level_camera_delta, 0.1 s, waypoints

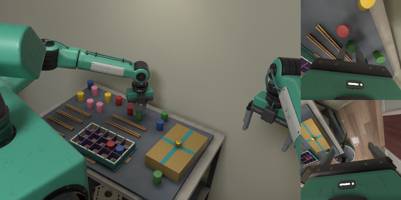R 355 542 611, 0 100 0, 72 0 -70, 110. L -10 797 1026, 0 100 0, 97 0 24, 30. Base. Camera 858, 3 58 82, 100 -5 0

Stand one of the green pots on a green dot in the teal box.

R500501500 L500470500500500501490 B500500500
